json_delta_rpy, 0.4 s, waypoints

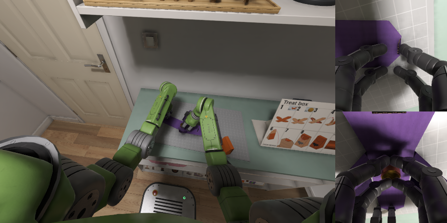R 512 -50 833, 8 25 -96, -95 32 0, 0, tips 19 -8 146, 18 5 146, -18 7 145, -18 -6 145. L 587 108 822, 5 12 -99, 32 94 13, 15, tips 19 17 147, 18 -13 146, -18 -12 146, -18 12 147. Base. Camera 105 10 1529, 58 9 -81, 15 -99 0

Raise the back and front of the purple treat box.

{"right": {"position": {"x": -0.4, "y": 0.1, "z": -1.8}, "rotation": {"roll": -0.2, "pitch": 0.2, "yaw": 0.0}, "thumb": {"thumb_x": 0.0, "thumb_y": 2.9, "thumb_z": -0.9}, "index": {"index_x": 0.0, "index_y": -4.1, "index_z": -2.1}, "middle": {"middle_x": 0.0, "middle_y": -2.2, "middle_z": -0.9}, "ring": {"ring_x": 0.0, "ring_y": 1.9, "ring_z": -0.9}}, "left": {"position": {"x": -1.4, "y": -3.2, "z": -3.0}, "rotation": {"roll": -1.2, "pitch": 0.4, "yaw": 0.0}, "grip": 0.00, "thumb": {"thumb_x": 0.0, "thumb_y": -20.4, "thumb_z": -9.0}, "index": {"index_x": 0.0, "index_y": 26.3, "index_z": -12.9}, "middle": {"middle_x": 0.0, "middle_y": 27.4, "middle_z": -13.9}, "ring": {"ring_x": 0.0, "ring_y": -27.6, "ring_z": -15.2}}}
